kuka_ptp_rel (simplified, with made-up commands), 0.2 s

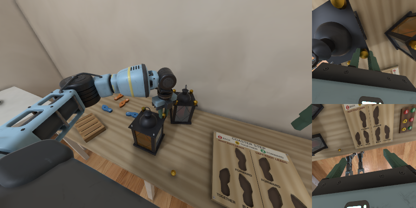R joints -3 141 39 105 134 -81 40, 437 -268 405, 0 0 -100, 0 -100 0, 110. L joints 109 30 -87 88 87 -92 -69, 544 148 189, 0 1 -100, 80 -60 0, 24. Torso joints 443. Base. Head 23 40. Camera 171 33 593, 70 30 -65, 39 -92 0

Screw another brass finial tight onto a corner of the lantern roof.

R: PTP_REL {A1 -0.12, A2 0.01, A3 -0.04, A4 0.02, A5 -0.03, A6 0.09, A7 0.00}
L: PTP_REL {A1 0.37, A2 0.03, A3 -0.75, A4 -0.08, A5 0.45, A6 0.63, A7 -24.70}
L: GRIP(0.0)
